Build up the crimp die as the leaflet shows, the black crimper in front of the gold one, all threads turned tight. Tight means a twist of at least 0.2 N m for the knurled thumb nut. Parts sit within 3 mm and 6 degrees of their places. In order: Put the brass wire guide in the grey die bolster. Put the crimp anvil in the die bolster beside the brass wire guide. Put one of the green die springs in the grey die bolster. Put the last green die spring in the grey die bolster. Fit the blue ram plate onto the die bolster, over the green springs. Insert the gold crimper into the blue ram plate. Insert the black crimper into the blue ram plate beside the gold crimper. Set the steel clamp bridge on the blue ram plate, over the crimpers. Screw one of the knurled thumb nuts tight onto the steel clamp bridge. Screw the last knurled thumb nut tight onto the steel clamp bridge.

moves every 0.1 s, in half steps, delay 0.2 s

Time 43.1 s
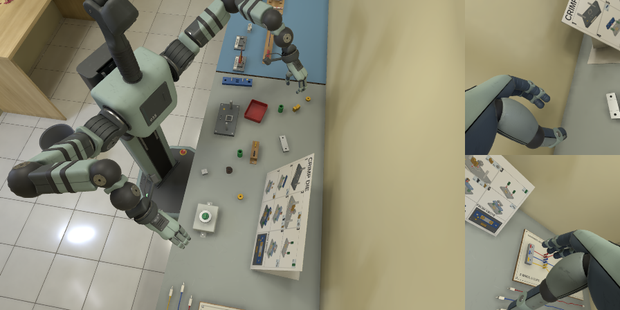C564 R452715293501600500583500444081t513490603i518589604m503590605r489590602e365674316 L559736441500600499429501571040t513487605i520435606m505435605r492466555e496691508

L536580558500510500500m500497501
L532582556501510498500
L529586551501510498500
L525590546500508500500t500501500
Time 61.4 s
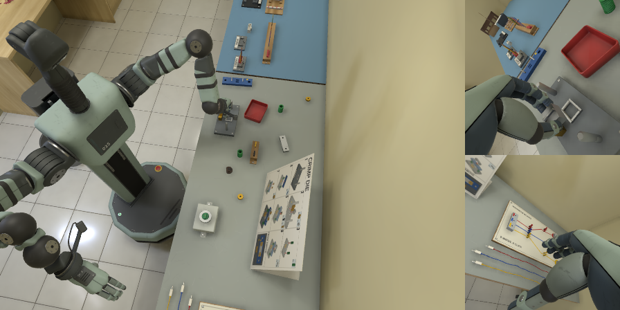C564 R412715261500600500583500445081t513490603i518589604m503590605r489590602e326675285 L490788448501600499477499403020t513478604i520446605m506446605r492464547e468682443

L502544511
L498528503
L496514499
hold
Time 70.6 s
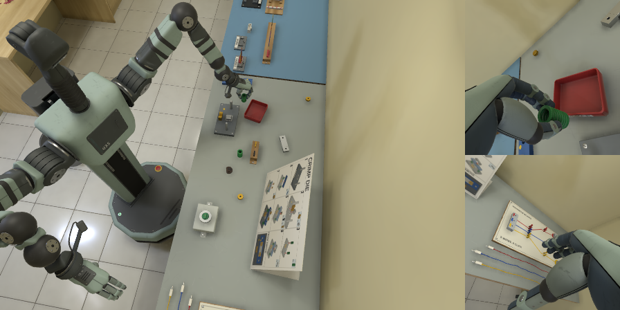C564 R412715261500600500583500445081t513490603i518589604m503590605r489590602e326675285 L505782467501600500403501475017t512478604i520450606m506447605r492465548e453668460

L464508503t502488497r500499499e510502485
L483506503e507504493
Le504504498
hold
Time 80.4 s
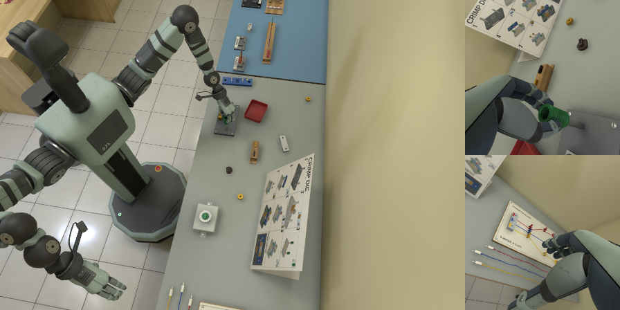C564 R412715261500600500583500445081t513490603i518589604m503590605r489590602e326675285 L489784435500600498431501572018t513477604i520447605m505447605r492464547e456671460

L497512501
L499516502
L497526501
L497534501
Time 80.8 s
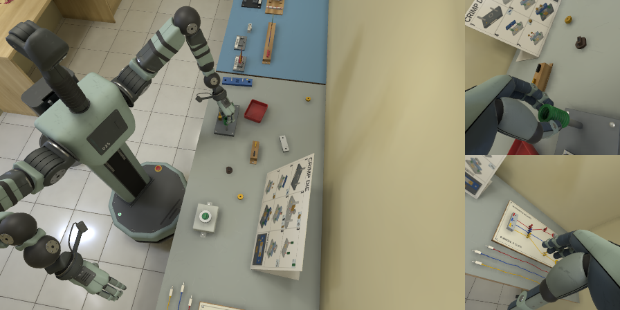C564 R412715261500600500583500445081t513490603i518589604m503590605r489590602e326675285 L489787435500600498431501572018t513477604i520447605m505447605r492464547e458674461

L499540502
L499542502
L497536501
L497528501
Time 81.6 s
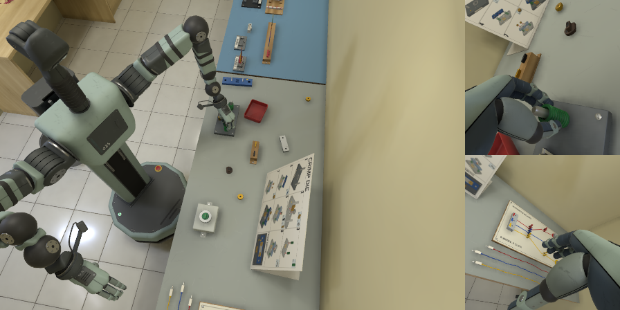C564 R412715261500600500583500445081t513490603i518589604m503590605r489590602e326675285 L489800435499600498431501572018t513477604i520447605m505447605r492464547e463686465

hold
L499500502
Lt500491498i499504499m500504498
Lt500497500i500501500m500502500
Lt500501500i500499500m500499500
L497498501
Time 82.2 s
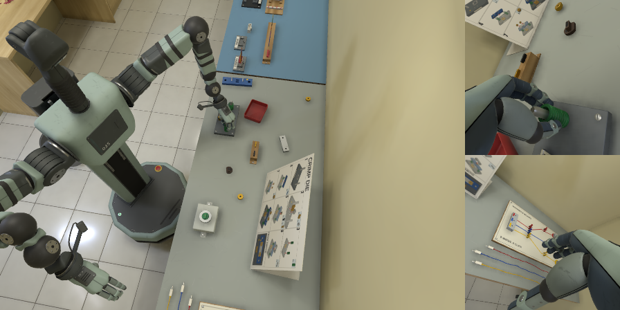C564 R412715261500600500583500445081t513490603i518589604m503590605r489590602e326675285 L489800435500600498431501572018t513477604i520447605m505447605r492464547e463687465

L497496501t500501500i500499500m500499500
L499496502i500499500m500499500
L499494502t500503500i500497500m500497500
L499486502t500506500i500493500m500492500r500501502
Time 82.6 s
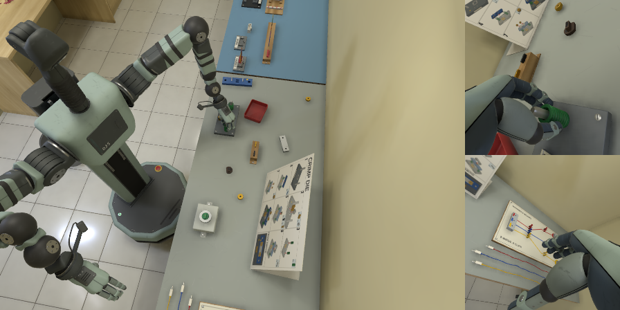C564 R412715261500600500583500445081t513490603i518589604m503590605r489590602e326675285 L489800435499600498431501572022t512479605i520445605m505445605r492464547e463686465

L497476501t500509500i500490500m500489500r500502505
L497468501t500510500i500488500m500488500r500502506
L498462506500496500500t500511500i500488500m500489500r500501505
L503468531500472500500t500511500i500488500m500489500r500500504
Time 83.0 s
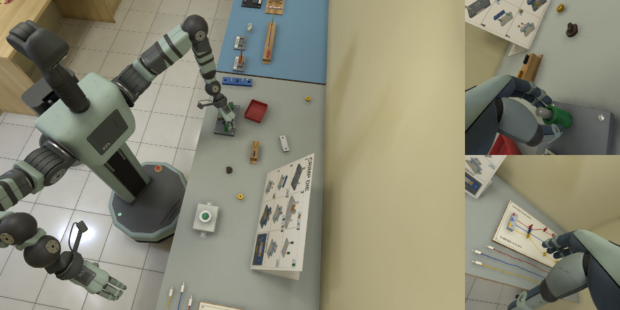C564 R412715261500600500583500445081t513490603i518589604m503590605r489590602e326675285 L489796435499600498431501572037t512486605i520437605m505436605r492466550e462682463

L508478563502446501500t500510500i500490500m500490500
L513494591502424501500
L517506608502412501500e490496515
L518514613502406501500e497502508
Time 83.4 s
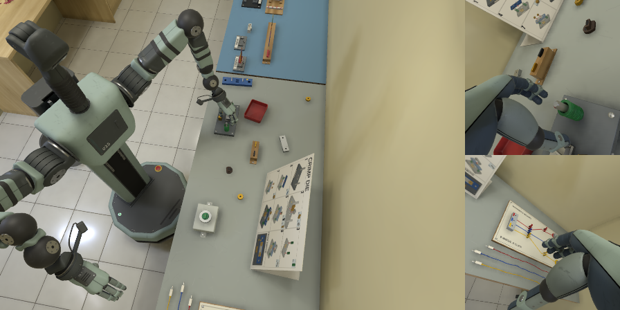C564 R412715261500600500583500445081t513490603i518589604m503590605r489590602e326675285 L490791444500600498414501552063t512499605i520423605m505423606r492466555e458677464

L518514613502404501500e504502493
L518514613503402502500e513504485
L517512610504404501500
L518510613503404499500
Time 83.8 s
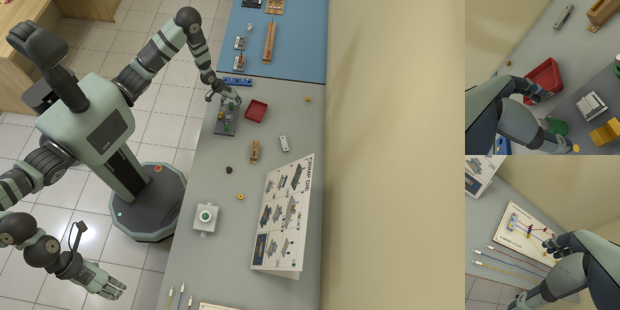C564 R412715262500600500583500445081t513490603i518589604m503590605r489590602e326675285 L494794467500600498401500486067t512501605i520422605m505421605r492466555e458678464

L518512616503404499500
L518514613502404501500
L517514610502406501500
L513514595503418499500
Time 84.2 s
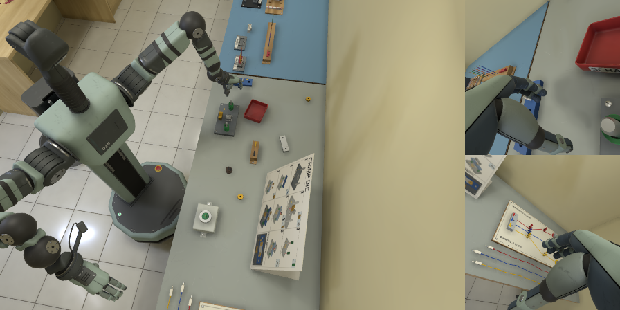C564 R412715261500600500583500445081t513490603i518589604m503590605r489590602e326674285 L499796491501600499433500426067t512501605i520422605m505421605r492466555e462683463

L511516577503432499500
L506518552502454501500
L503518528500476500500
L499510512501490498500
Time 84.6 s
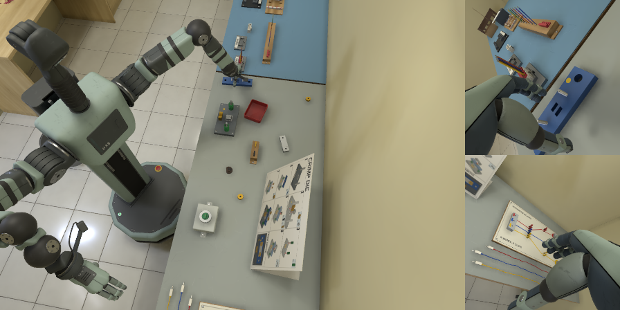C564 R412715262500600500583500445081t513490603i518589604m503590605r489590602e326674285 L502800510501600500482500402067t512501605i520422605m505421605r492466555e466694467

hold
L498498499500500500500
hold
hold
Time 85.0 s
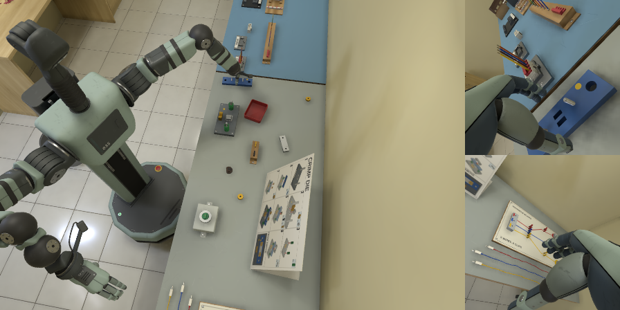C564 R412715261500600500583500445081t513490603i518589604m503590605r489590602e326674285 L502802512501600500489500401067t512501605i520422605m505421605r492466555e466696467

L498506499i500502500m500501500
L497516501t500497500i500505500m500505500
L497522501i500505500e503524507
L497522501t500497500i500505500m500505500
L497518501t500497500i500505500m500505500
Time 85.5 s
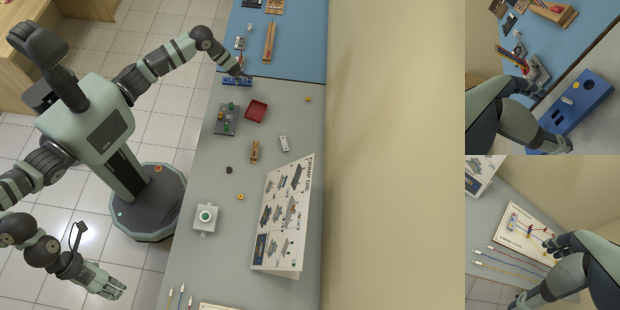C564 R412715261500600500583500445081t513490603i518589604m503590605r489590602e326675285 L502804512501600500489500401063t512499605i520425605m505424605r492466555e466699468

L498512499i500505500m500505500
L497508498t500497500i500505500m500505500
L497504501t500497500i500505500m500505500
Li500505500m500505500
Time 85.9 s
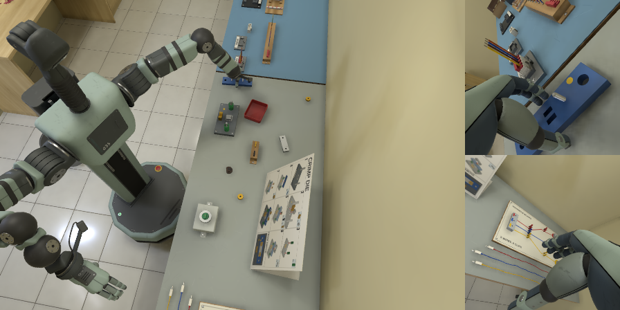C564 R412715262500600500583500445081t513490603i518589604m503590605r489590602e326675285 L502808512501600500489500401054t512496605i520431605m505430606r492466555e467702468

Lt500497500i500505500m500505500
Lt500497500i500499500m500505500
Lt500497500i500499500m500506500
Lt500496500i500498500m500501500
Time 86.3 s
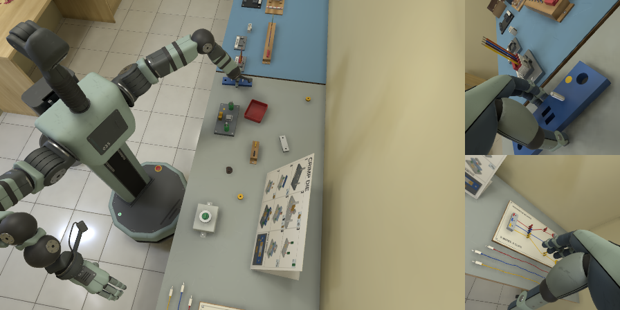C564 R412715262500600500583500445081t513490603i518589604m503590605r489590602e326675285 L502808512501600500489500401045t512493605i520436605m505436606r492466555e467702468

Lt500501500
L497498498t501492499i500505499m500505498
L497496498t501482497i499510498m500511496r500500497
Lt502474495i499513498m500514495
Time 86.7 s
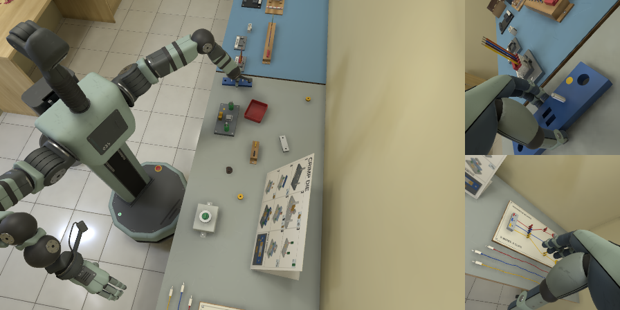C564 R412715261500600500583500445081t513490603i518589604m503590605r489590602e326675285 L502808512501600500489500401044t512492605i520434605m505437606r492466555e467702468

hold
Lt501474494i499513498m499516495r500500498
Lr500500498
L498492499r500500498
L498486499r500500498
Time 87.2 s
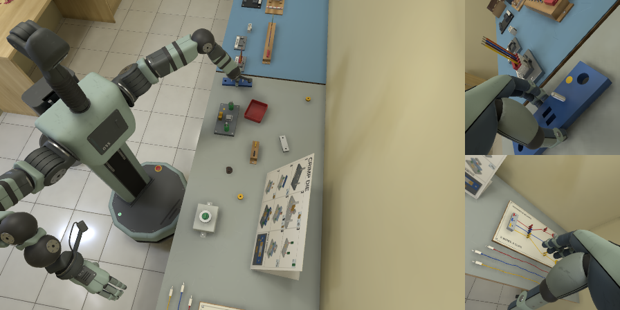C564 R412715262500600500583500445081t513490603i518589604m503590605r489590602e326675285 L502808512501600500489500401039t513489605i520438605m505439605r492466552e467702468

L497468493500498500500
L493442486500490500500m500515495r500500498
L492428466500476500500
L487424441500458500500
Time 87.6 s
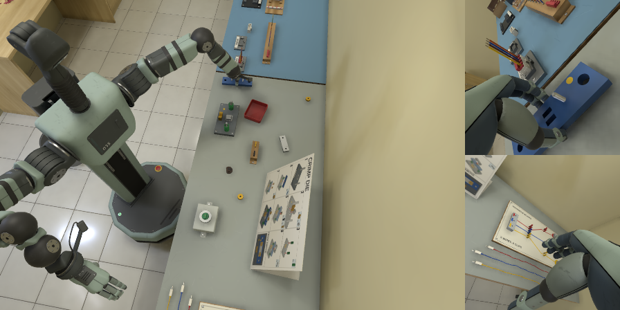C564 R412715262500600500583500445081t513490603i518589604m503590605r489590602e326675285 L502804511501600500491500400038t513489605i520438605m505439605r492466549e466697467

L483436418500444500500r500499499
L480450407502436501500
L480462400502432501500
L479472399500428500500
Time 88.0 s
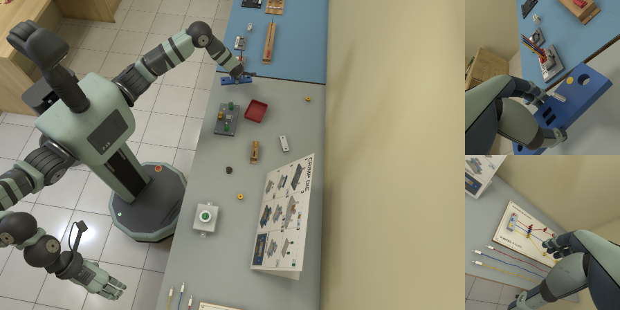C564 R412715261500600500583500445081t513490603i518589604m503590605r489590602e326675285 L499791498501600500523500403038t513489605i520438605m505439605r492465548e467689459

L479478399500428500500r500499499
L477482398500428500500
L478486396498428499500
L477490398497428501500e512510472
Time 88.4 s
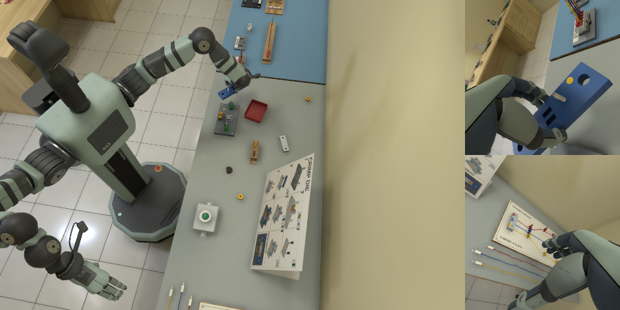C564 R412715261500600500583500445081t513490603i518589604m503590605r489590602e326675285 L496785477501600501567500426038t513489605i520439605m505439605r492464547e470689451

L480496407499434502500e508508477
L483504421499444502500e506508487
L487512443500460500500
L490518469500476500500
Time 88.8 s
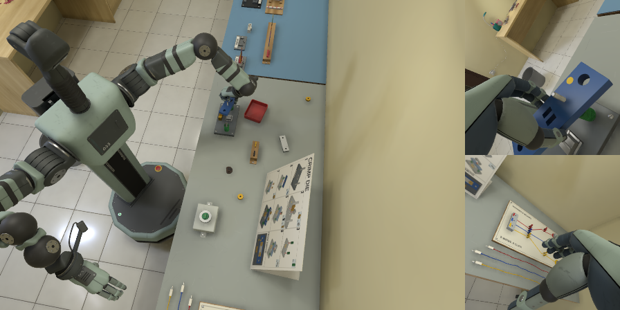C564 R412715261500600500583500445081t513490603i518589604m503590605r489590602e326675285 L492784457501600501594500467038t513489605i520439605m505439605r492464547e471690448

L495514487498488499500
L498506496
hold
L497498501
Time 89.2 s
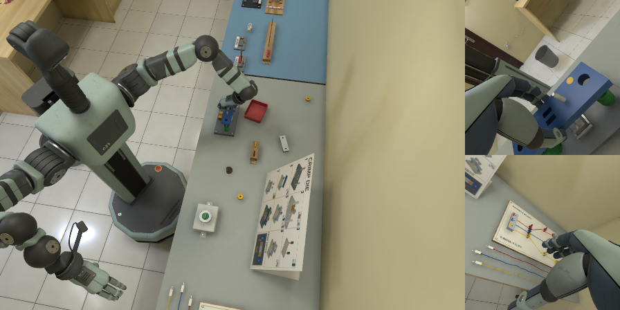C564 R412715261500600500583500445081t513490603i518589604m503590605r489590602e326675285 L490787450501600501598499482038t513489605i520439605m505439605r492464547e472693449

hold
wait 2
L496498502
hold
hold
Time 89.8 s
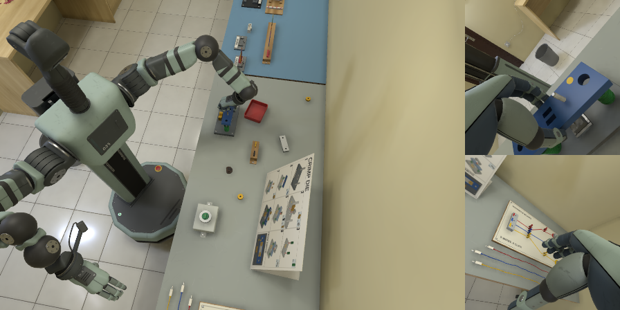C564 R412715261500600500583500445081t513490603i518589604m503590605r489590602e326675285 L490788450501600500598499482038t513489605i520439605m505439605r492464547e472693449

hold
L499498502501500503500
L499500502502500504500
L499504502
L497504501
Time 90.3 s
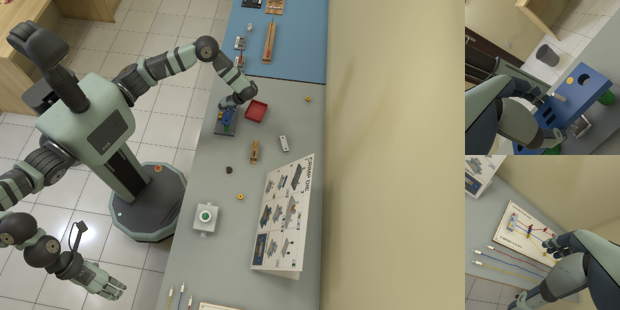C564 R412715261500600500583500445081t513490603i518589604m503590605r489590602e326675285 L490788451499600501598501482038t513489605i520439605m505439605r492464547e472694448

L497504501
L496504502
L497508501
L497514501
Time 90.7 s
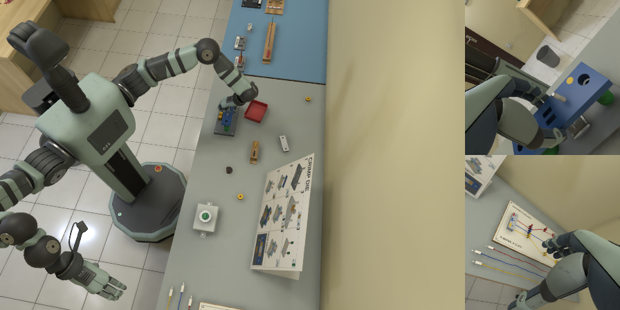C564 R412715261500600500583500445081t513490603i518589604m503590605r489590602e326675285 L490789451499600501598501482038t513489605i520439605m505439605r492464547e473695448

L497516501
L497518501
L497514501
L497510501
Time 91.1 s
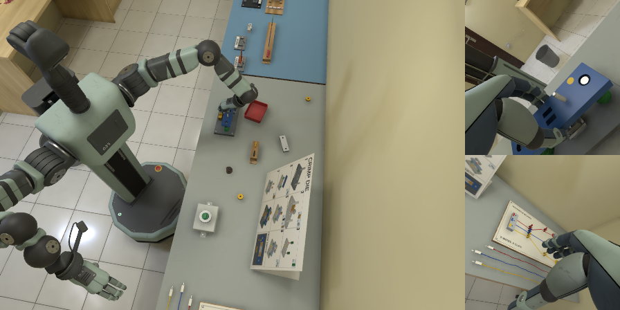C564 R412715261500600500583500445081t513490603i518589604m503590605r489590602e326675285 L490793451499600501598501482038t513489605i520439605m505439606r492464547e473698447

hold
hold
hold
hold
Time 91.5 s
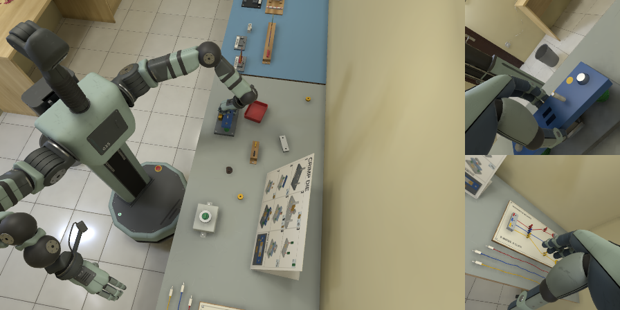C564 R412715261500600500583500445081t513490603i518589604m503590605r489590602e326675285 L490795451499600501598501482038t513489604i520439605m505439606r492464547e474699447

Lt500486498i499506499m500508498
Lt501500500i500501500m500501500
Lt500501500i500499500m500499500
L497498501
L499496502t500499500i500499500m500499500
L499494502t499500500i500499500m500499500
L498484499t500504500i500494500m500495500
L498472499500502500500t500506500i500491500m500490500r500501504
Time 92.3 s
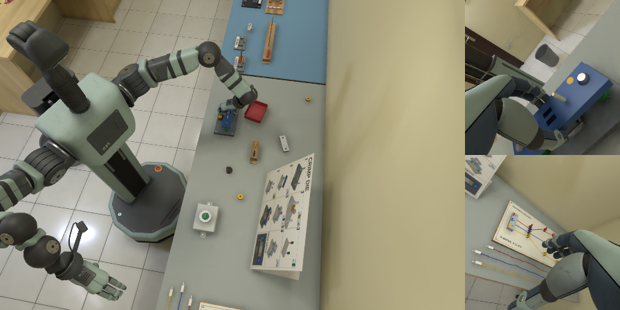C564 R412715261500600500583500445081t513490603i518589604m503590605r489590602e326675285 L490794451499600501598501482043t513492604i520437605m506437606r492464547e474698447

L504454491500518500500t500504500i500492500r500502505
L512444482500542500500t500501500m500495499r500502506
L523456470500570500500t500498500r500501505
L531476461499590502500
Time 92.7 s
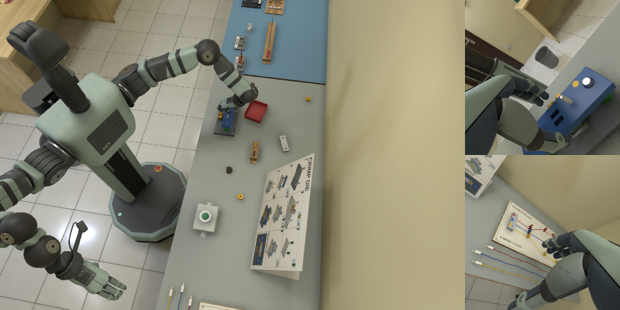C564 R412715262500600500583500445081t513490603i518589604m503590605r489590602e326675285 L491787450499600501596501473056t513497605i520428606m506428606r492466551e473692443

L536494454499602502500r500500502
L536506454497606501500t500499500
L535510456498604499500r500500501
L533510457498604499500
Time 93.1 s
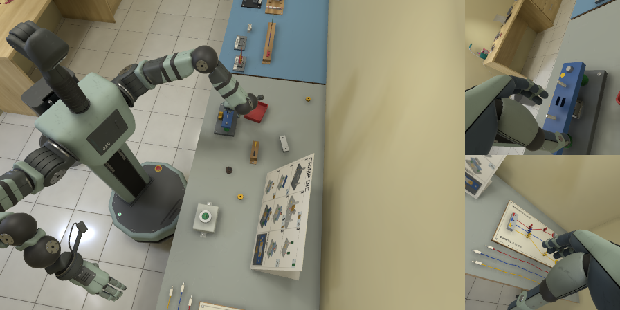C564 R412715261500600500583500445081t513490603i518589604m503590605r489590602e326675285 L498783441499600501560502420055t513495604i520427605m506427605r492466555e471686425

L533510457498602499500
L535510456497602501500
L537510455497604501500
L536510457498602499500
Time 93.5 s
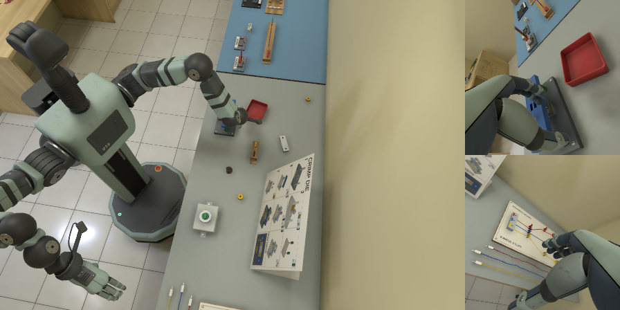C564 R412715261500600500583500445081t513490603i518589604m503590605r489590602e326675285 L506786431500600501488501401055t513495604i520427605m506427605r492466555e467682416

L536510457498602499500
L536510457498602499500
L535512459498602499500
L534512460498598499500
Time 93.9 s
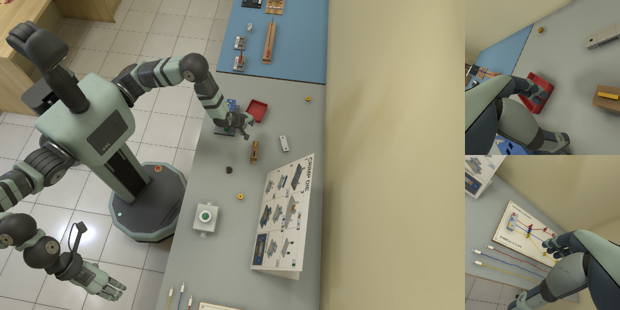C564 R412715261500600500583500445081t513490603i518589604m503590605r489590602e326675285 L514788421500600500423500436055t513495604i520427605m506427605r492466555e465679416

L532512466498588499500
L526514472498572499500
L518518481498550499500
L511516488500530500500
